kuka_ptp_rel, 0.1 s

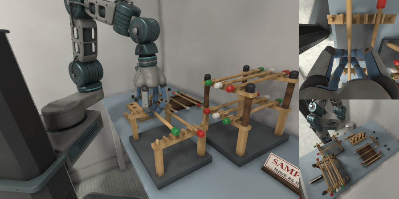R joints 13 103 11 110 0 59 -15, 71 -351 195, 0 0 -100, -19 -98 0, 15, tips 0 -16 156, 18 0 156, 0 18 157, -16 0 157. Torso joints 590. Base. Camera -411 -436 431, 91 17 -37, 15 -98 -10

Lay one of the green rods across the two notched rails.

PTP_REL {A1 0.12, A2 0.49, A3 0.47, A4 0.53, A5 -0.04, A6 -1.02, A7 -0.58}
GRIP(0.1)
